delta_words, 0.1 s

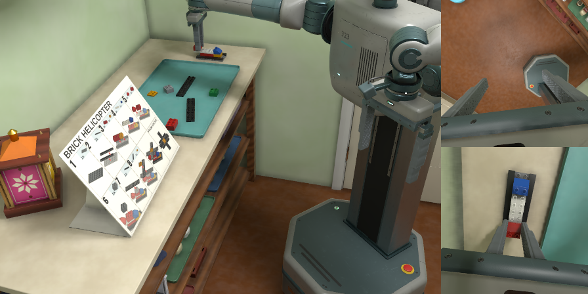R -138 905 1996, 0 100 1, -29 1 -96, 31. L 332 651 808, 0 100 0, -51 0 86, 128. Base. Camera 1757, -3 60 80, 100 5 0

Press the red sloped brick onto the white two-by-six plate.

R right 1 down 11 near 1 tipaway 0 close 30 L right 0 B500500500
